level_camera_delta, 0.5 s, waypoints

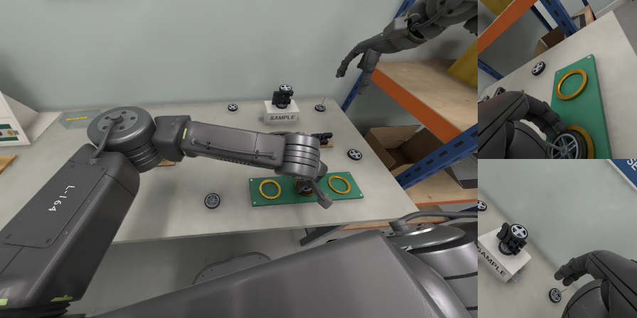R 289 205 409, 0 100 -1, -17 1 99, 77, tips 13 -6 105, 20 83 105, 5 85 105, -8 33 56, -18 32 51. L 187 393 211, 1 100 0, -83 0 -56, 41, tips 12 -10 105, 21 -64 105, 5 -63 105, -8 -36 47, -18 -35 43. Base. Camera 1222, 0 80 61, 100 0 0

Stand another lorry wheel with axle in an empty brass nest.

R535571600501528499497t500501500i500500500m500497500r500500500l500500500 L462449508500501500532t500515500i499481500m500481500r500501505l500502504 B500500500
